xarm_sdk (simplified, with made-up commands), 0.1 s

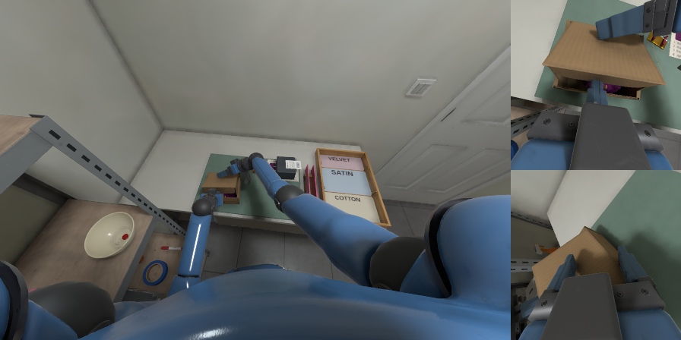R 648 96 113, 18 77 -61, 65 -56 -51, 79. L 514 135 121, 64 -9 -77, -15 -99 0, 0. Base. Head -7 55. Camera 101 -9 896, 57 -7 -82, -12 -99 0
right.set_servo_cartesian([647.9, 96.4, 113.3, -140.4, -37.3, 22.8])
right.set_gripper_position(716)
left.set_servo_cartesian([514.4, 134.7, 120.9, -179.7, -40.1, -8.8])
left.set_gripper_position(0)
base.move(0.0, 0.0, 0.0)
head.move(-6.9, 55.0)

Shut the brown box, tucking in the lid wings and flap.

right.set_servo_cartesian([645.4, 98.8, 110.0, -142.6, -39.1, 26.2])
right.set_gripper_position(689)
left.set_servo_cartesian([512.3, 134.9, 113.1, -179.8, -35.5, -7.7])
left.set_gripper_position(27)
base.move(0.0, 0.1, 0.0)
